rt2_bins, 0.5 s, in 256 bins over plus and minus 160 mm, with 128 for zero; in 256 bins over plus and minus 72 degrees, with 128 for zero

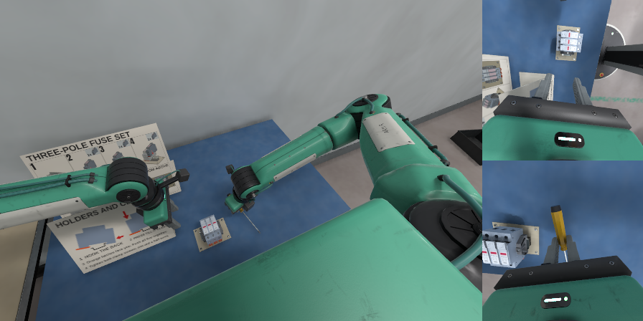R 421 -154 65, 14 4 -99, 29 -96 0, 16. L 409 54 197, -3 -17 -98, -100 9 1, 44. Base. Camera 126 -31 724, 58 -26 -77, -40 -92 0

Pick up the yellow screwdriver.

0 148 128 160 143 87 174 255 167 37 143 104 130 115 152 128 128 128
